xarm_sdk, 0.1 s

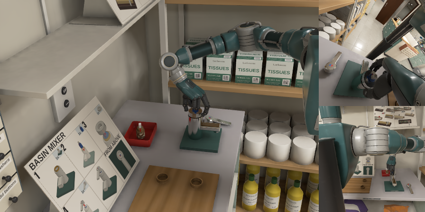R 471 -282 1016, 0 0 -100, -97 24 0, 60, tips 15 9 125, 24 84 126, 6 84 125, -10 40 66, -22 39 59. Base. Camera 211 978 1753, 27 -83 -48, -96 -28 -5
arm.set_servo_cartesian([471.2, -281.9, 1016.0, -179.9, 0.0, -103.7])
arm.set_gripper_position(535)
arm.move_thumb(15.1, 9.0, 124.5)
arm.move_index(24.0, 84.5, 125.6)
arm.move_middle(6.3, 84.4, 125.2)
arm.move_ring(-9.6, 40.4, 65.7)
arm.move_little(-21.7, 38.8, 59.3)
base.move(0.0, 0.0, 0.0)

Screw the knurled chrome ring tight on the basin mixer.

arm.set_servo_cartesian([471.7, -281.9, 1015.4, -179.9, -0.2, -104.0])
arm.set_gripper_position(519)
arm.move_thumb(15.2, 11.6, 124.5)
arm.move_index(24.0, 81.9, 125.6)
arm.move_middle(6.3, 81.8, 125.2)
arm.move_ring(-9.6, 40.4, 65.8)
arm.move_little(-21.5, 38.8, 59.4)
base.move(-0.1, 0.0, 0.0)
